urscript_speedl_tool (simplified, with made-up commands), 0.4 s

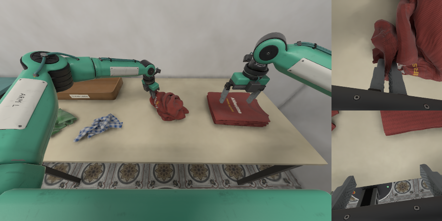R 307 331 358, 0 100 1, 100 0 -1, 110. L -87 497 578, 7 99 8, 70 1 -71, 8. Base. Head 0 48. Camera 1395, 0 74 67, 100 0 0

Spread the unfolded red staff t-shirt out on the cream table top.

right: speedl(in_tool([0.000, 0.000, 0.000, 0.00, 0.00, 0.00]), a=5)
right: rq_move(0)
left: speedl(in_tool([0.041, 0.033, -0.208, -0.01, 0.30, 0.00]), a=5)
left: rq_move(243)
set_base([0.000, 0.000, 0.000])
set_head([0.00, 0.00])
